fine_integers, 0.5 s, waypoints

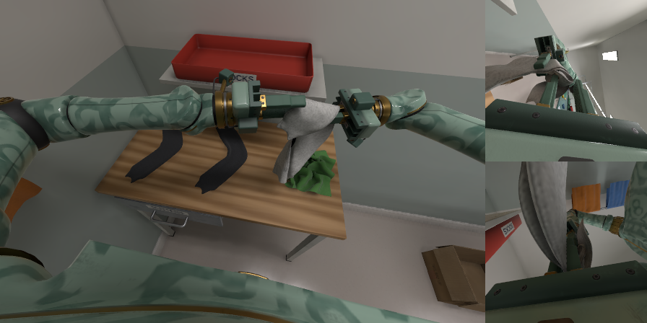R 459 -72 1158, -27 96 -3, -96 -27 -9, 5. L 424 -28 1205, 25 -97 1, -43 -10 90, 28. Base. Head 11 54. Camera 116 14 1433, 57 12 -81, 20 -98 0
45939,-7182,115787,-14626,10118,13314,464,42442,-2752,120480,15780,-1576,5613,2837,0,0,0,1994,9487

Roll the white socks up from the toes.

46958,-9410,117029,-15231,8337,11783,558,42504,-2754,120429,15747,-1989,6019,3137,12,-10,-5,1993,9484
